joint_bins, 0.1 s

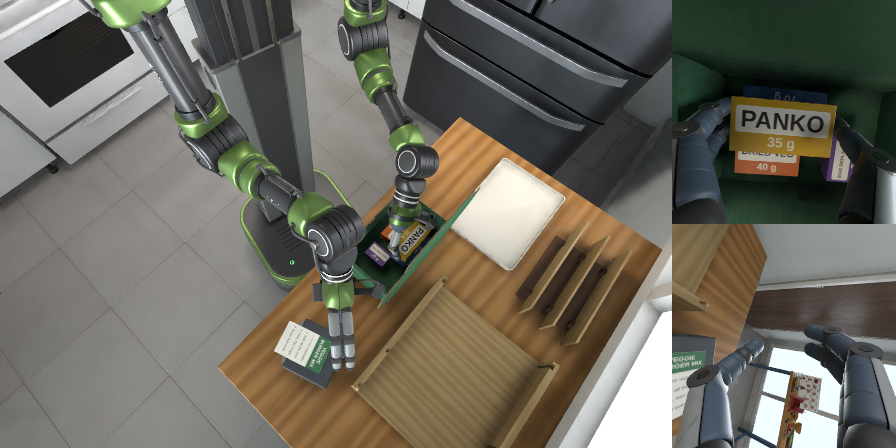R joints -13 5 103 -18 -88 39, 638 -216 263, 81 -45 -38, 33 -19 92, 45, tips 0 -32 146, 12 30 147, -12 30 147. L joints -13 -9 94 34 -52 96, 487 106 57, 36 10 -93, 26 -97 0, 101, tips 0 58 145, 12 -60 147, -12 -60 147. Torso joints 817. Base. Camera 681 -261 993, -33 22 -92, 55 84 0

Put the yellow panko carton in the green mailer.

128 128 128 128 128 128 92 128 128 128 128 128 128 128 128 128 128 127 130 127 127 129 213 128 129 128 128 127 128 128 127 128 128 128 128 128
